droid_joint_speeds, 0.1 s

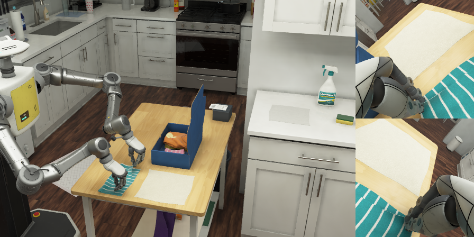R joints 44 38 -58 106 29 -86 76, 647 -146 45, -13 2 -99, 98 -16 -13, 0, tips 18 46 135, 25 55 136, 7 53 136, -11 52 131. L joints 71 40 -91 100 43 -61 83, 670 62 45, -13 2 -99, -98 16 13, 0, tips 18 -45 135, 26 -55 136, 6 -50 135, -11 -51 132. Torso joints 739. Base. Camera 1273 -1702 1245, -18 87 -45, 98 21 0

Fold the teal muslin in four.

[0.00, 0.00, 0.00, 0.00, 0.00, 0.00, 0.00, 1.00, 0.000, 0.000, 0.000, 0.000, 0.000, 0.000, 0.000, 0.000, 0.000, 0.000, 0.000, 0.000, 0.00, -0.01, 0.00, -0.01, 0.00, 0.00, 0.00, 1.00, 0.000, 0.000, 0.000, 0.000, 0.000, 0.000, 0.000, 0.000, 0.000, 0.000, 0.000, 0.000, 0.000, 0.000, 0.000, 0.00]
